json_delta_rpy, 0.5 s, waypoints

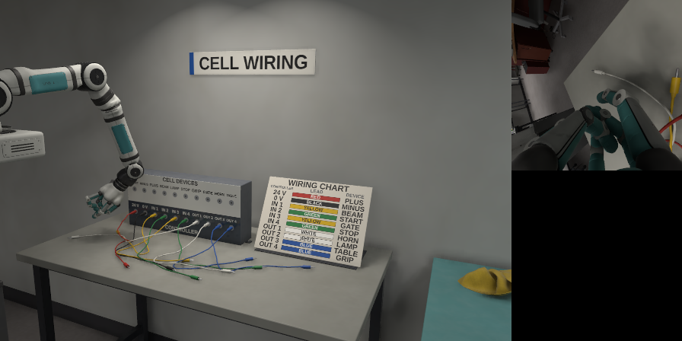R 503 63 112, -35 57 -75, -19 -82 -54, 21, tips 0 28 97, 13 -4 147, -7 -11 122, -8 11 147, -26 -8 109. Base. Camera -724 -1243 643, 89 42 -20, 43 -90 1

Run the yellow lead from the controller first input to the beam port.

{"arm": {"position": {"x": 3.6, "y": 27.7, "z": -60.5}, "rotation": {"roll": 3.0, "pitch": 1.5, "yaw": 13.6}, "grip": 0.14, "thumb": {"thumb_x": 0.0, "thumb_y": -0.9, "thumb_z": 2.4}, "index": {"index_x": -0.2, "index_y": 0.0, "index_z": 0.0}, "middle": {"middle_x": -2.3, "middle_y": -2.5, "middle_z": -3.7}, "ring": {"ring_x": -0.1, "ring_y": 0.3, "ring_z": 0.1}, "little": {"little_x": -0.1, "little_y": 0.0, "little_z": -0.1}}}
